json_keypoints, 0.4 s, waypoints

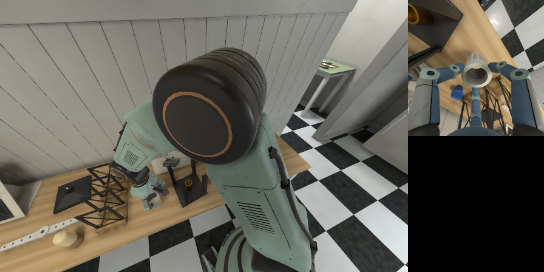R 344 247 140, 1 1 -100, -19 98 1, 50, tips 0 -32 145, 28 17 146, -29 17 146. Base. Camera 42 169 724, 61 -35 -71, -50 -86 0
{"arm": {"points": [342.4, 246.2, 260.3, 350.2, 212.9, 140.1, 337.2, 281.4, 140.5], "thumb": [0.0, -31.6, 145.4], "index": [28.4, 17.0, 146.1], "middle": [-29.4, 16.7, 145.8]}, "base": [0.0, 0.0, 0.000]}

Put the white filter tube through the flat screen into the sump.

{"arm": {"points": [339.5, 199.7, 365.2, 358.4, 184.5, 244.5, 354.5, 239.2, 249.6], "thumb": [0.0, -2.1, 131.3], "index": [-7.7, -4.9, 123.0], "middle": [8.1, -4.7, 122.7]}, "base": [-0.1, 0.2, 0.000]}
